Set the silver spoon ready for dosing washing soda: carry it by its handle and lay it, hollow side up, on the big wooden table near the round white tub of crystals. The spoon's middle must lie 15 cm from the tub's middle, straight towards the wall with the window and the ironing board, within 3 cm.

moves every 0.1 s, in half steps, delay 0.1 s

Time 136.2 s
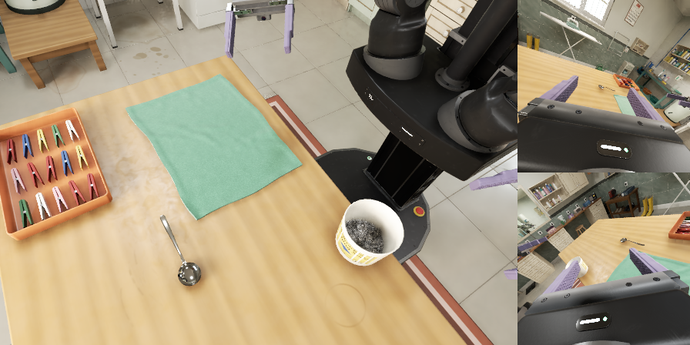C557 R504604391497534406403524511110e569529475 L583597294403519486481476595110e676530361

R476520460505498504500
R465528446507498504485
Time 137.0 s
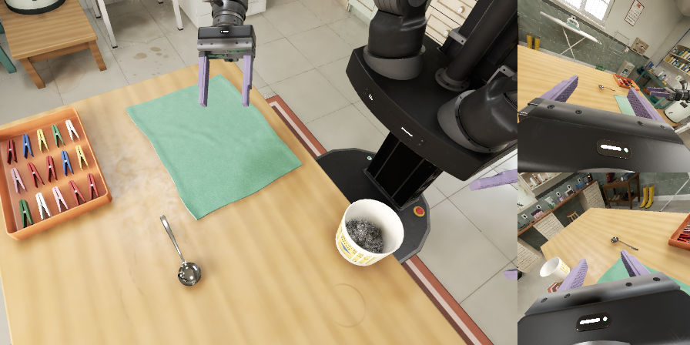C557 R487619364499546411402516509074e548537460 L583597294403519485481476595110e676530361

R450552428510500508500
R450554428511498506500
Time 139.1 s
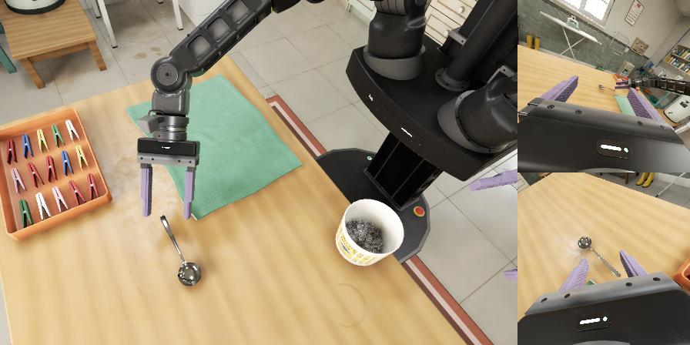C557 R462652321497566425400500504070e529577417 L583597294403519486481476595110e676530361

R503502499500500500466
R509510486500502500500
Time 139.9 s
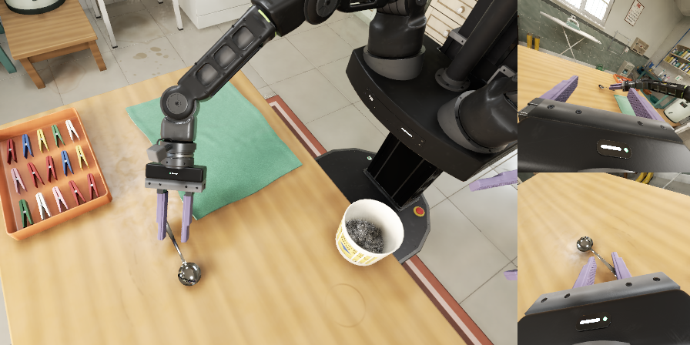C557 R465662312495567426400501507036e530585411 L583598294403519486481476595110e676530361

R502514501499500502492
R510506501
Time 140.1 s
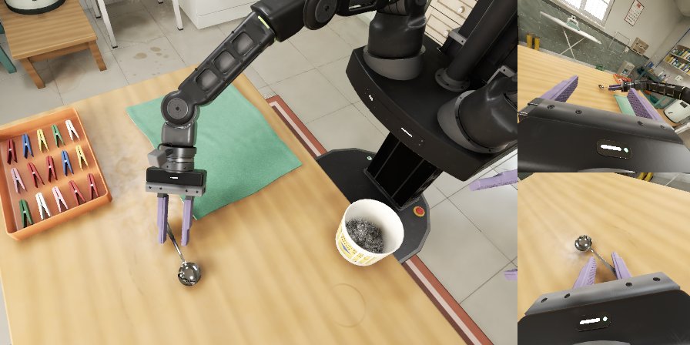C557 R465664311495567426400500507036e530587410 L583597294403519486481476595110e676530361

R520502505500500500488
R528500512
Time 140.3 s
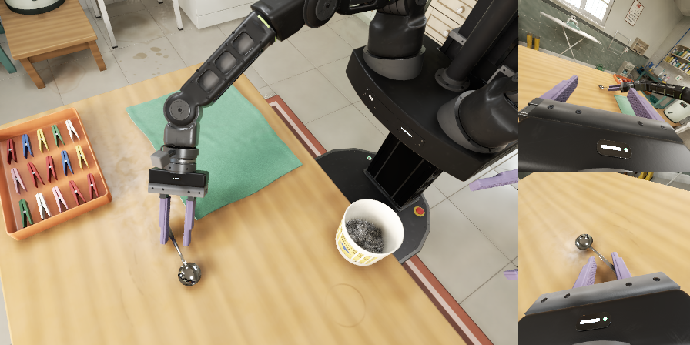C557 R466664311495567426400500507032e530586411 L583597294403519486481476595110e676530361

R532502517
R537500517
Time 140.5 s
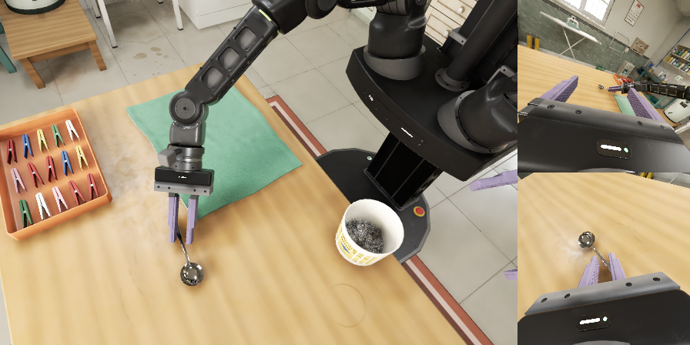C557 R469664313495567426400500507024e530582412 L583597294403519486481476595110e676530361

R540500513
R535500508
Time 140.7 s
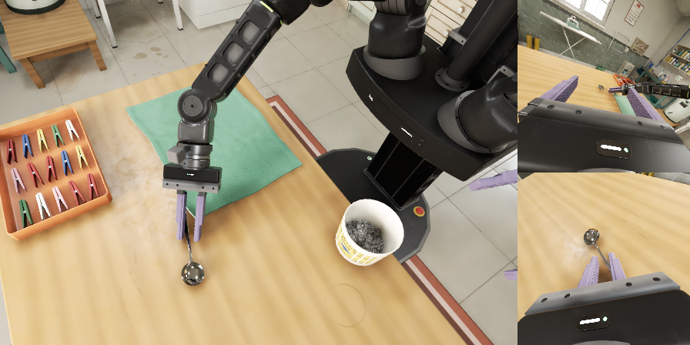C557 R473664314495567426400500507024e530578414 L583597294403519486481476595110e676530361

R526502505
R516502503
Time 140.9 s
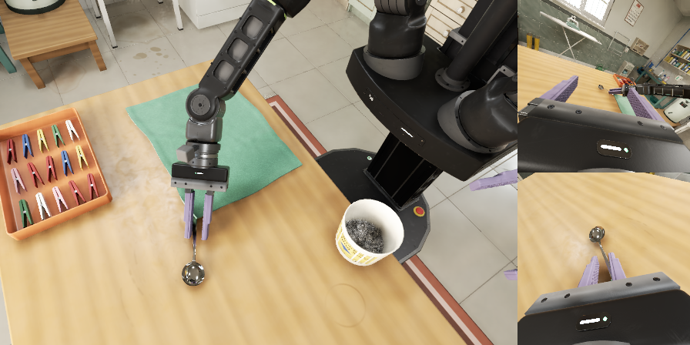C557 R477664315495567426400500507024e530574416 L583597294403519486481476595110e676530361

R508500501
hold
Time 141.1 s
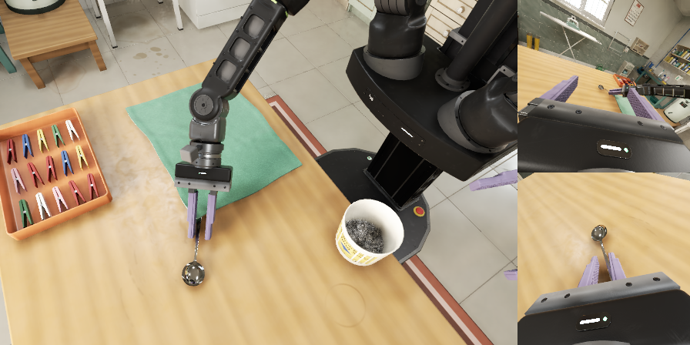C557 R478664315495567426400500507024e531573416 L583597294403519486481476595110e676530361

hold
hold
R499502497500496506497
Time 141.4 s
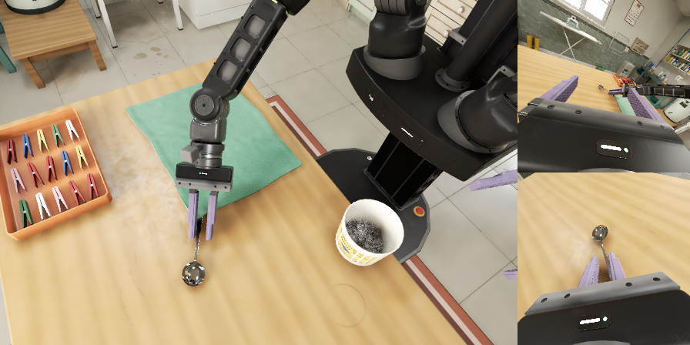C557 R478664315495567426400500507024e531573416 L583597294403519486481476595110e676530361

R496502492500492513500
R495500490499492515497
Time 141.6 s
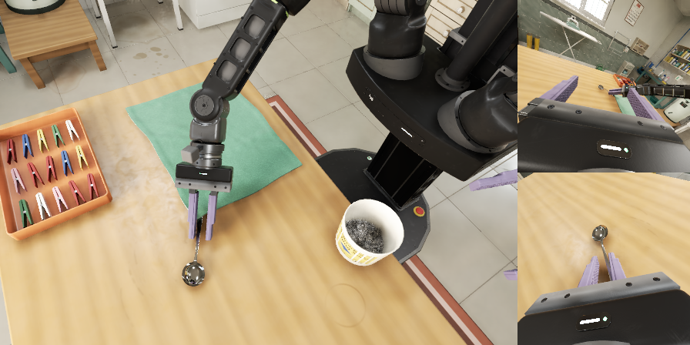C557 R478664314495567426400498506024e531573416 L583597294403519486481476595110e676530361

R493500489499492515500
R496502492
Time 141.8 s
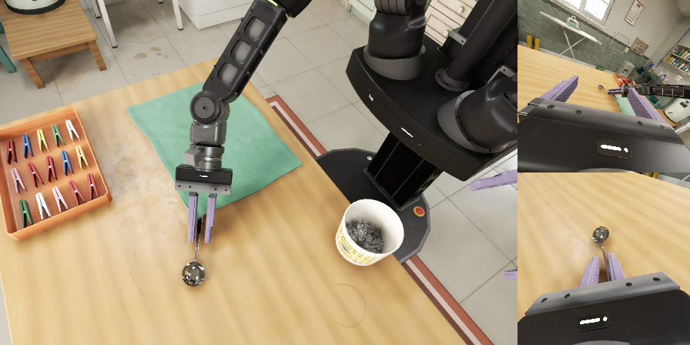C557 R478664313494566425400493502021e531574416 L583597294403519486481476595110e676530361

R499502497499498502500
R500502500
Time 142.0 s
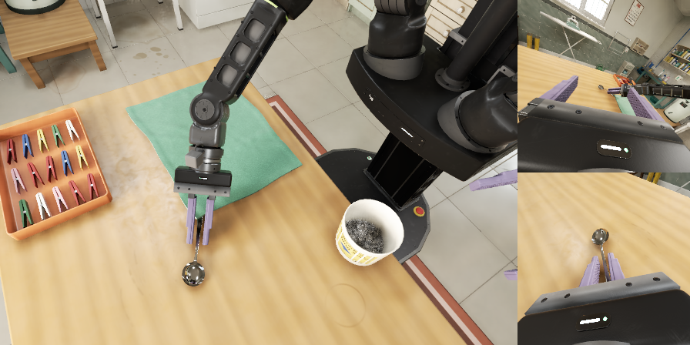C557 R477664312493566425401489500021e531575415 L583597294403519486481476595110e676530361

hold
hold
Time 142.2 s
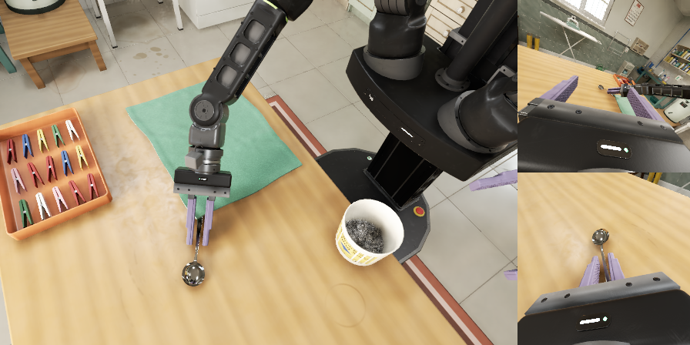C557 R477665312493566425401489500021e530575415 L583597294403519486481476595110e676530361

R501500503499500502479
hold
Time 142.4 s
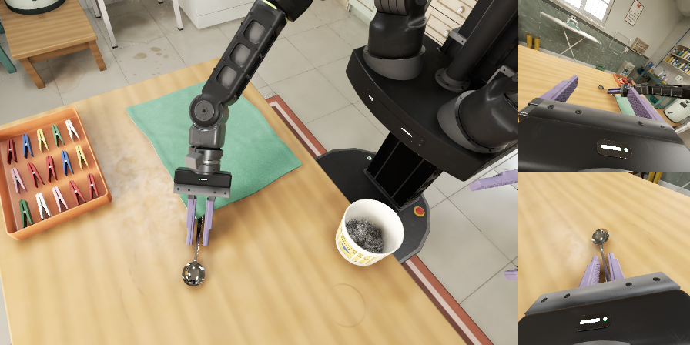C557 R477665312493566425401489500021e530575415 L583597294403519486481476595110e676530361

R501500503500500500500
hold
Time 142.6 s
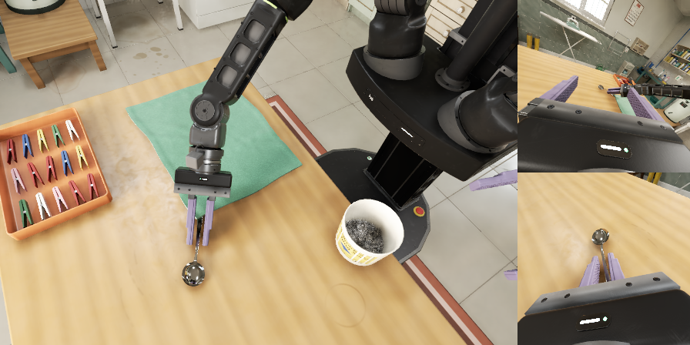C557 R477665312492566425401488500020e530575415 L583597294403519486481476595110e676530361

hold
hold
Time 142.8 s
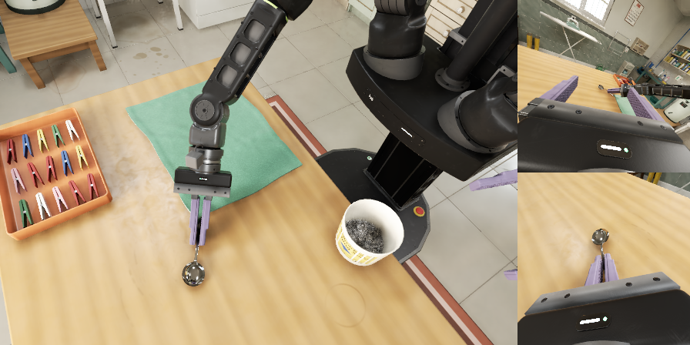C557 R477664312493566425401489500007e530575415 L583597294403519486481476595110e676530361

hold
hold
R502490501
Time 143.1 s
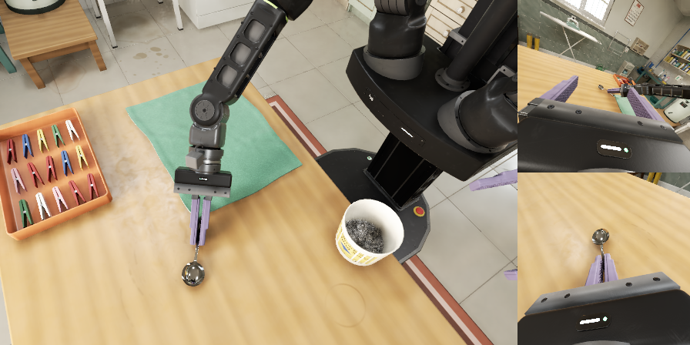C557 R477664312493566425401489500007e530575415 L583597294403519486481476595110e676530361

R502476501
R507462498
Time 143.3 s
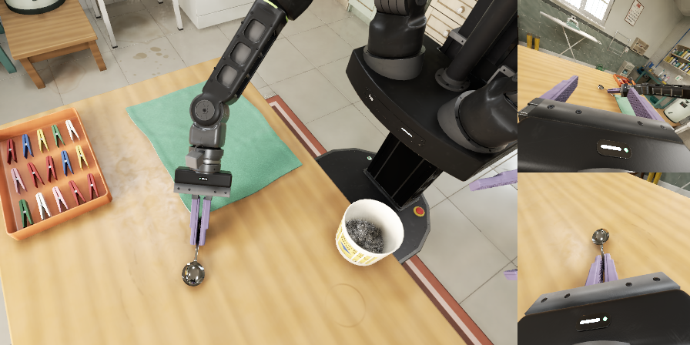C557 R477664312493566425401489500007e531574415 L583598294403519486481476595110e676530361

R513454498
R518458498
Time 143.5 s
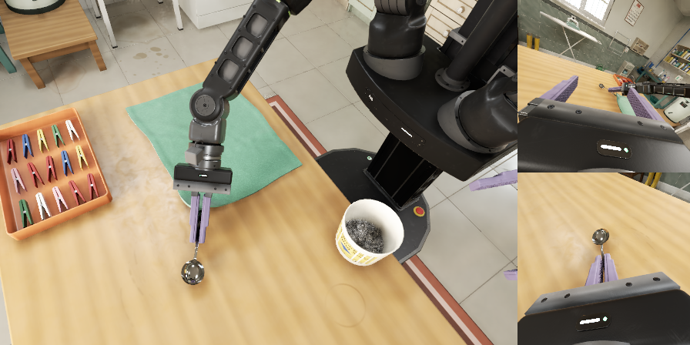C557 R478660311493566425401489500007e532572415 L583597294403519486481476595110e676530361

R518470496
R516482497
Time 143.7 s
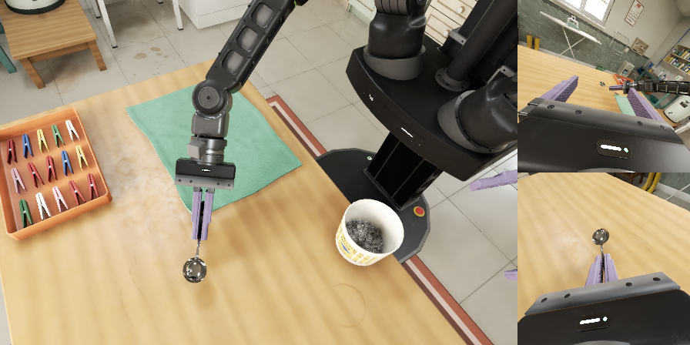C557 R479655311492566425401488500007e534568416 L583597294403519486481476595110e676530361

R511490499
hold
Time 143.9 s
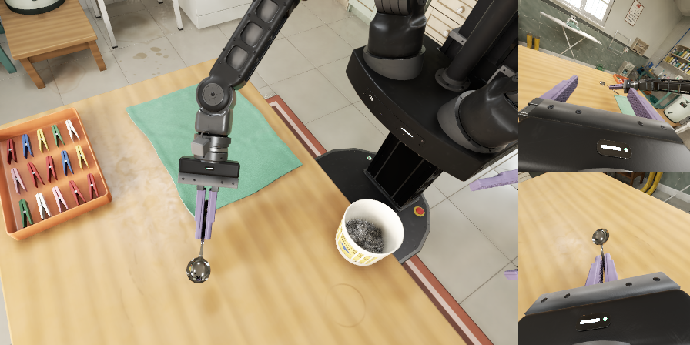C557 R481653310493566425401489500007e535566416 L583597294403519486481476595110e676530361

hold
hold
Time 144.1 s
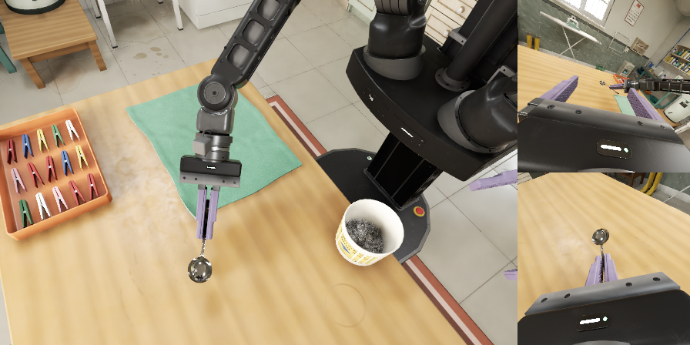C557 R482652310493566425401489500007e535565416 L583597294403519486481476595110e676530361

R520498496499498497500
R541496491499496496500
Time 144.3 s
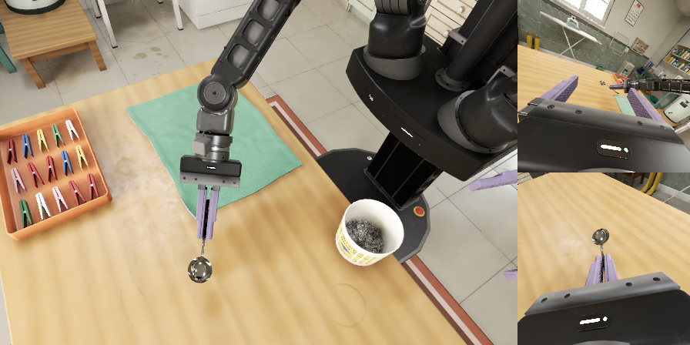C557 R482652310493566425401489500007e535565416 L583597294403519486481476595110e676530361

R563496483502492494500
R581496479503490492500
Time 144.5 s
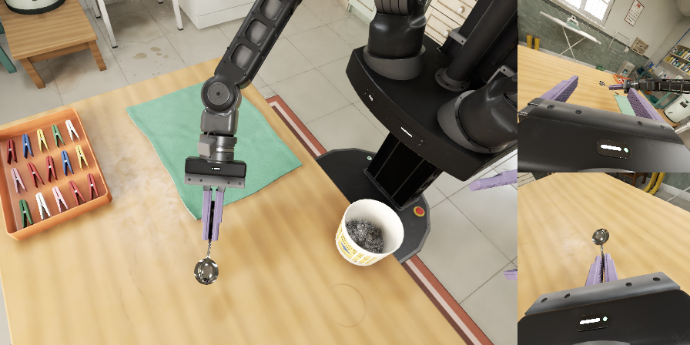C557 R486651309495566425400490498007e536564416 L583597294403519486481476595110e676530361

R595498475501488490500e528476486
R602500473499486489500e527480484
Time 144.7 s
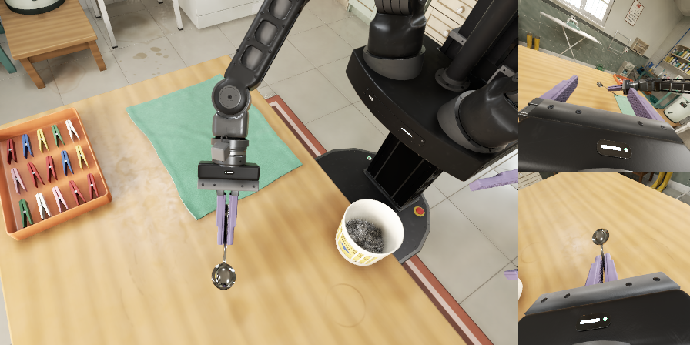C557 R495651307499567426400493494007e538561415 L583597294403519486481476595110e676530361

R606508473500484487500e523488482
R606514473503484486500e517496480
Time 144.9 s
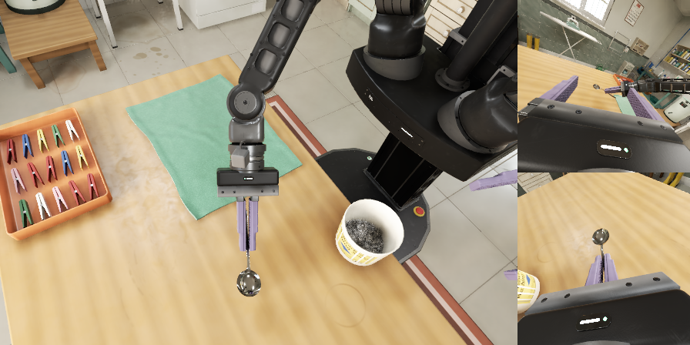C557 R506651304506567426401497489007e541560413 L583598294403519486481476595110e676530361

R597524476503482486500e511508479
R582530481501482485500
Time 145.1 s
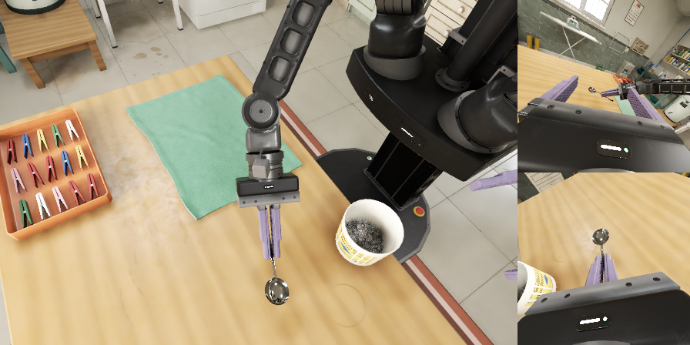C557 R518652301514567427401502483007e543559411 L583597294403519486481476595110e676530361

R560534486500486487500
R536538493501490492500
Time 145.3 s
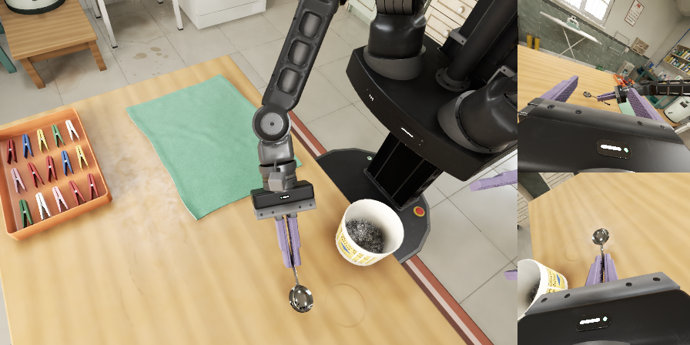C557 R527656298522567429403508477007e543562408 L583598294403519486481476595110e676530361

R518534498
R508528501
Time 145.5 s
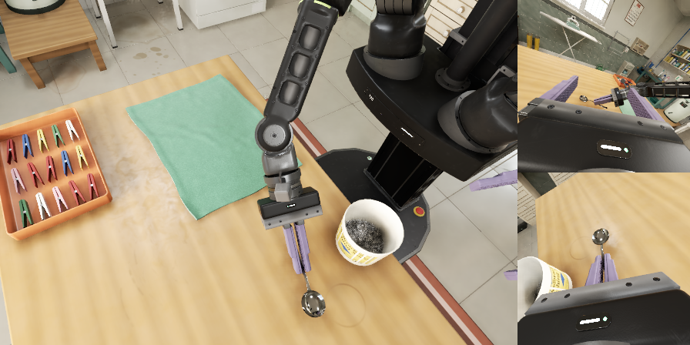C557 R531660297528566431404511473007e542565406 L583598294403519486481476595110e676530361

R501518503
R499512504
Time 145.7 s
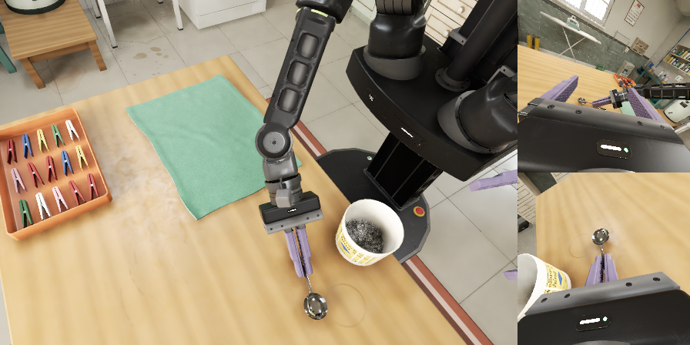C557 R532663297528566431405511472007e542567405 L583598294403519486481476595110e676530361

R499506502
hold
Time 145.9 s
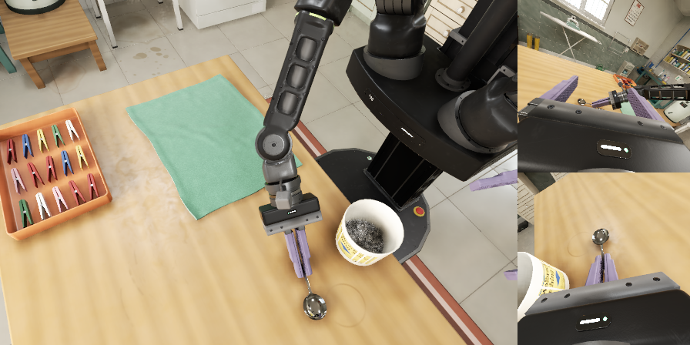C557 R532664297528566431405512473007e541568405 L583597294403519486481476595110e676530361

hold
hold
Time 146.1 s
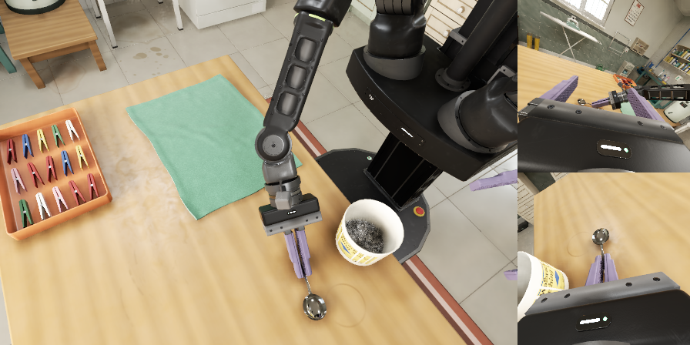C557 R532664297528566430405511473007e541569405 L583597294403519486481476595110e676530361

R501500503500500500515
hold
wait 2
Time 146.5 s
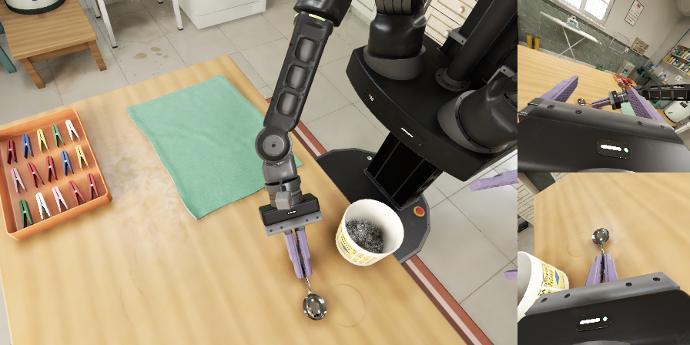C557 R532664297528566430405512473007e541569405 L583598294403519486481476595110e676530361

hold
hold
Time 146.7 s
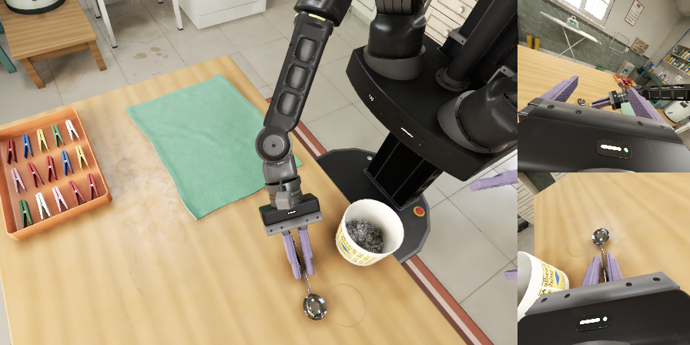C557 R532664297528566430405512473021e541568405 L583598294403519486481476595110e676530361

R499494504
R497482508
